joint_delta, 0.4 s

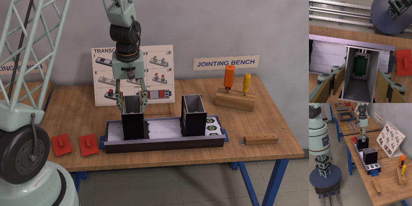R joints -13 35 133 0 13 -30, 568 127 200, 0 0 -100, -68 73 0, 72. Torso joints 229. Base. Camera -130 -600 993, 60 52 -61, 64 -77 -3

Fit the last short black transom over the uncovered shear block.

R500509502500489500490 B500500500
